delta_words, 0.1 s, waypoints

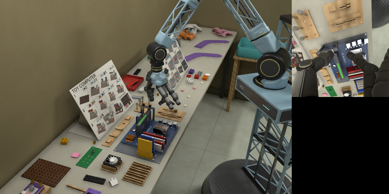R 69 880 1490, 2 100 -1, 76 -3 -65, 36, tips 0 -31 176, 30 125 157, 0 28 178, -30 124 157. Camera 1015, 1 50 87, 100 -1 0

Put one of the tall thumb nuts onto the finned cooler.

R left 6 up 4 away 29 cw 4 close 10t500504500i500500500m500496500r500500500
